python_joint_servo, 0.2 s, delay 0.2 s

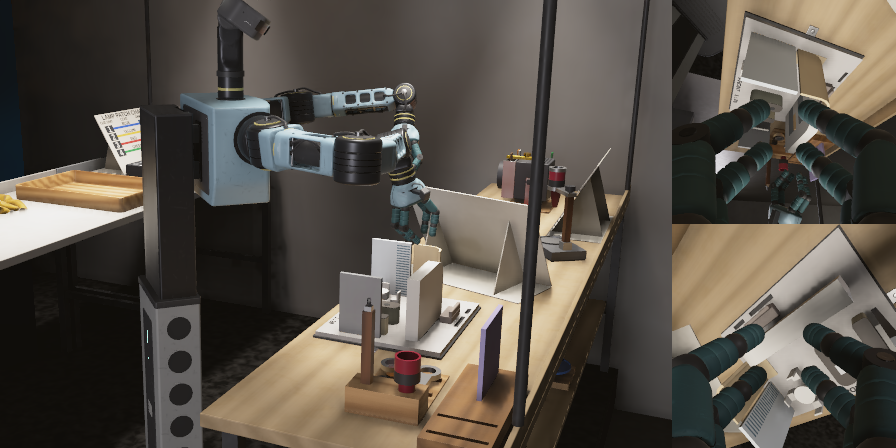R joints 97 77 -100 133 -108 79 54, 426 -275 228, 32 -5 -95, -95 -8 -31, 26, tips 18 -21 132, 19 21 131, -19 21 131, -19 -22 131. L joints 90 22 -81 51 -67 95 6, 569 93 295, -21 -43 -88, 90 -44 0, 19, tips 19 17 131, 19 -18 131, -19 -17 131, -19 17 131. Torso joints 795. Base. Camera -507 -1963 743, 38 89 -25, 92 -39 2
right.servo_j([1.702, 1.352, -1.746, 2.325, -1.886, 1.378, 0.937])
right.gripper.move(0.026)
right.move_thumb(0.018, -0.021, 0.132)
right.move_index(0.019, 0.021, 0.131)
right.move_middle(-0.019, 0.021, 0.131)
right.move_ring(-0.019, -0.022, 0.131)
left.servo_j([1.575, 0.379, -1.408, 0.894, -1.170, 1.660, 0.108])
left.gripper.move(0.019)
left.move_thumb(0.019, 0.017, 0.131)
left.move_index(0.019, -0.018, 0.131)
left.move_middle(-0.019, -0.017, 0.131)
left.move_ring(-0.019, 0.017, 0.131)
torso.move(0.795)
base.move(0.000, 0.000, 0.000)

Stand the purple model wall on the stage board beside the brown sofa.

right.servo_j([1.671, 1.786, -1.701, 2.173, -1.667, 1.224, 0.627])
right.gripper.move(0.027)
right.move_middle(-0.019, 0.022, 0.131)
right.move_ring(-0.019, -0.022, 0.132)
left.servo_j([1.575, 0.377, -1.409, 0.889, -1.171, 1.660, 0.105])
left.move_middle(-0.019, -0.018, 0.131)
left.move_ring(-0.019, 0.018, 0.131)
